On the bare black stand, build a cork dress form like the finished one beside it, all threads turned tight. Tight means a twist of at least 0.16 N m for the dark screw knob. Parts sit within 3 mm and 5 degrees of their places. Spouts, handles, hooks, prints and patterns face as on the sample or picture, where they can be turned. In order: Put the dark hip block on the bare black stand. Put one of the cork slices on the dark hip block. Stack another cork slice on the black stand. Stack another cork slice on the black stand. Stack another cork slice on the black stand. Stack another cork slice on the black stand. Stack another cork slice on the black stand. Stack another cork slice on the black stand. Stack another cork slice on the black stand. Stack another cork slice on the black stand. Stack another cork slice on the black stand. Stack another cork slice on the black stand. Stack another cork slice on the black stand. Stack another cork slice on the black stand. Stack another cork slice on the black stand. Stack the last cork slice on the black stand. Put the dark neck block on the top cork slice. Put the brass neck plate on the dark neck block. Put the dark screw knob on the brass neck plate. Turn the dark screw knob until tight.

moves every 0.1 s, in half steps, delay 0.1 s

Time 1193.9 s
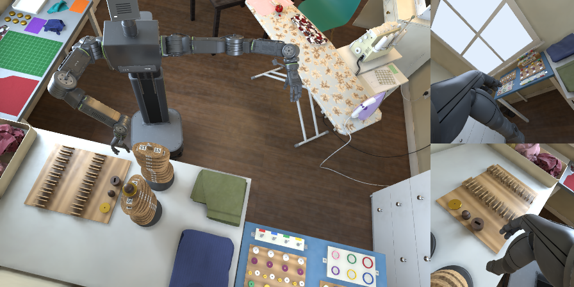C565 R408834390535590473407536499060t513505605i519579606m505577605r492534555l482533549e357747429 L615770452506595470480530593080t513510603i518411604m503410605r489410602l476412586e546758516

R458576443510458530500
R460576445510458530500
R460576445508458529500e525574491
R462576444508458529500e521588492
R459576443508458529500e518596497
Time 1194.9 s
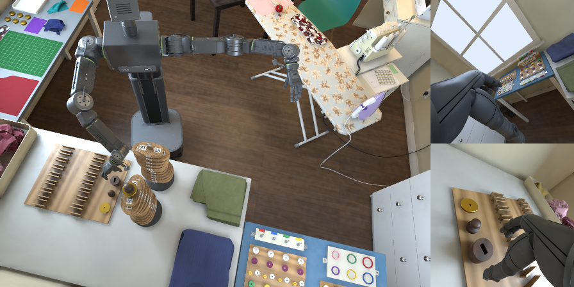C565 R392864368504600499414503449068t513499605i520580605m505579605r492534556l482533550e366778427 L615770452506595470480530593080t513510603i518411604m503410605r489410602l476412586e546758516

Re507520504
hold
R498500501498498501500
hold
hold
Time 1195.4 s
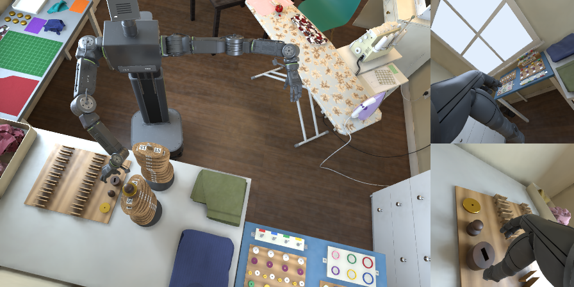C565 R390867366500600500417500445068t513499605i520580605m505579605r492534556l482533550e367782428 L615770452506595470480530593080t513510603i518411604m503410605r489410602l476412586e546758516

R498510501
R498526501
R499546498
R499558498e528564519
R500560500
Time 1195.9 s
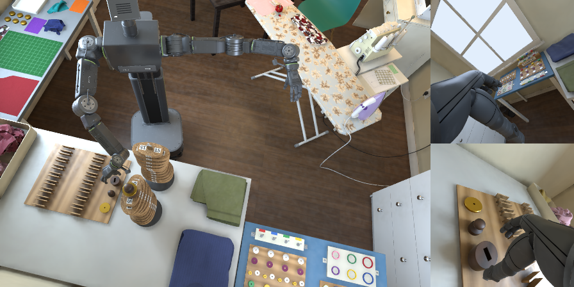C565 R390871366500600500417500444068t513499605i520580605m505579605r492534556l482533550e368785428 L615770452506595470480530593080t513510603i518411604m503410605r489410602l476412586e546758516

R497556503
R497546503
R497536503
R497524503
R499514502
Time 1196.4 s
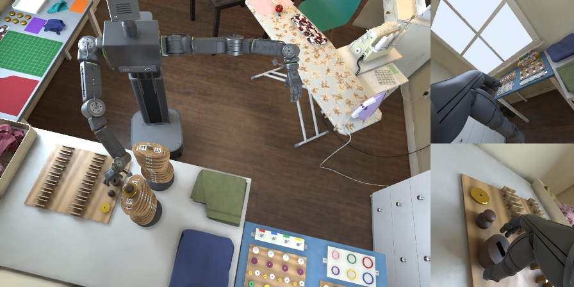C565 R390882365500600500417500444068t513499605i520580605m505579605r492534556l482533550e374796432 L615770452506595470480530593080t513510603i518411604m503410605r489410602l476412586e546758516

R499506502
hold
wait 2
R497498503
Rt500503500i500497500m500497500
Rt500505500i500494500m500495500
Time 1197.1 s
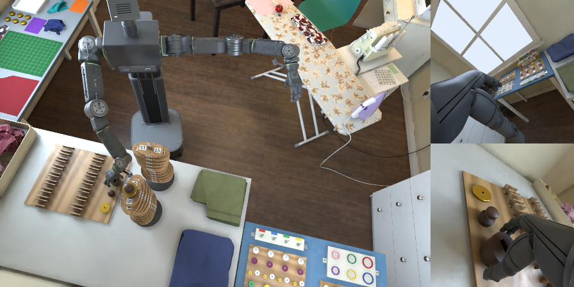C565 R391884365500600500417500444068t513499605i520580605m505579605r492534556l482533550e376798433 L615770452506595470480530593080t513510603i518411604m503410605r489410602l476412586e546758516

Rt500505500m500495500
Rt500505500i500494500m500495500
Rt500505500i500494500m500495500
Rt500505500i500495500m500495500
Rt500504500i500495500m500495500
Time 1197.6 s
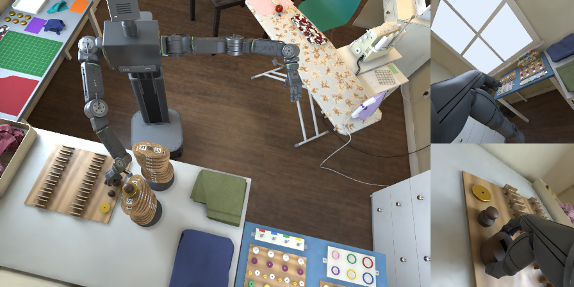C565 R390884365500600500417500444052t513506605i520570605m505571605r492534556l482533550e376798433 L616770452506595470480530593080t513510603i518411604m503410605r489410602l476412586e546758516

Rt500499500i500495500m501500500
Rt500502500i500499500m500499500
Rt500509500i499498500m500497500r500500499l501500499
Rt501516499i499495500m500494499r500500497l501500498
Rt501517499i499493500m500493499
Rt501516498i499492499m500491498r500500497l500500498
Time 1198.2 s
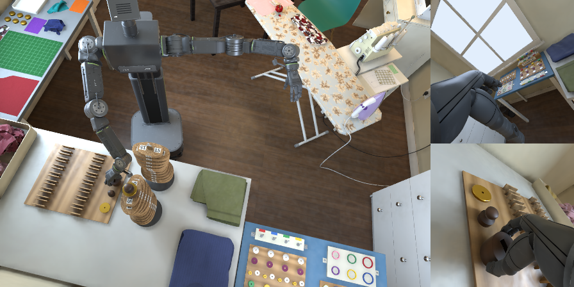C565 R391884365500600500417500444048t513508605i520569605m505570605r492534554l482533548e376798433 L616770452506595470480530593080t513510603i518411604m503410605r489410602l476412586e546758516

Ri499491499l500500498
Rr500500498
Rt500516498i500492499r500500498l501501498
hold
Rr500500498l500500498
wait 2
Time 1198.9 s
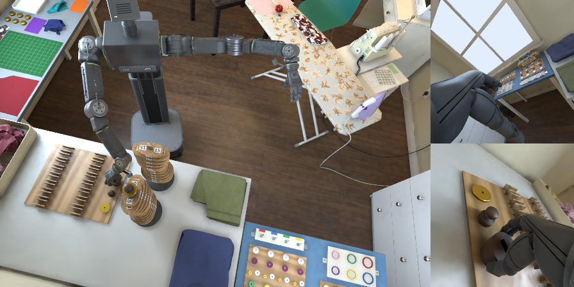C565 R390884365500600500417500444047t513508605i520568605m505569605r492533549l482534544e376798433 L616770452506595470480530593080t513510603i518411604m503410605r489410602l476412586e546758516

Rt501516498r500501499l500501499
R497498505
hold
hold
Rr500501499l500501499
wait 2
R497490503
R497482503t502516498r499501499
